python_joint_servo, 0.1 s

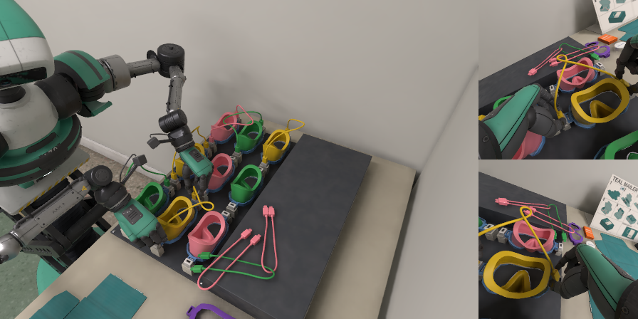R joints 94 33 -91 122 42 -86 112, 482 7 10, 7 26 -96, 96 -28 -1, 11, tips 15 28 125, 15 65 125, 6 44 74, -10 41 66, -21 39 60. L joints 87 75 -84 131 55 -55 70, 482 169 12, 0 -27 -96, -100 2 0, 4, tips 15 -33 124, 16 -59 125, 7 -45 63, -10 -42 56, -22 -41 51. Torso joints 176. Base. Camera 913 -329 740, -36 64 -67, 87 49 0
right.servo_j([1.638, 0.574, -1.592, 2.124, 0.728, -1.507, 1.958])
right.gripper.move(0.011)
right.move_thumb(0.015, 0.028, 0.125)
right.move_index(0.015, 0.065, 0.125)
right.move_middle(0.006, 0.044, 0.074)
right.move_ring(-0.010, 0.041, 0.066)
right.move_little(-0.021, 0.039, 0.060)
left.servo_j([1.526, 1.303, -1.466, 2.289, 0.953, -0.968, 1.226])
left.gripper.move(0.004)
left.move_thumb(0.015, -0.033, 0.124)
left.move_index(0.016, -0.059, 0.125)
left.move_middle(0.007, -0.045, 0.063)
left.move_ring(-0.010, -0.042, 0.056)
left.move_little(-0.022, -0.041, 0.051)
torso.move(0.176)
base.move(0.000, 0.000, 0.000)

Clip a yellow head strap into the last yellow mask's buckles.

right.servo_j([1.638, 0.574, -1.592, 2.124, 0.728, -1.506, 1.957])
right.gripper.move(0.007)
right.move_thumb(0.015, 0.034, 0.124)
right.move_index(0.016, 0.060, 0.125)
right.move_middle(0.006, 0.043, 0.074)
left.gripper.move(0.000)
left.move_thumb(0.017, -0.045, 0.120)
left.move_index(0.018, -0.048, 0.121)
left.move_ring(-0.011, -0.043, 0.055)
left.move_little(-0.021, -0.041, 0.052)
